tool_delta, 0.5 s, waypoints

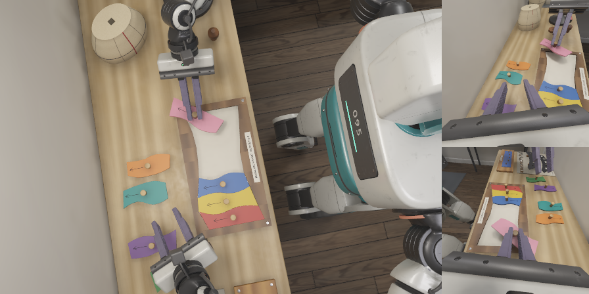R -76 959 234, 9 72 -68, -100 3 -9, 14. L -135 915 -37, -38 72 58, 84 -1 55, 46. Base. Camera 1039, -1 99 15, 100 1 0

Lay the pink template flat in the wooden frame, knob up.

R498472501531499469486 L500500500 B500500500
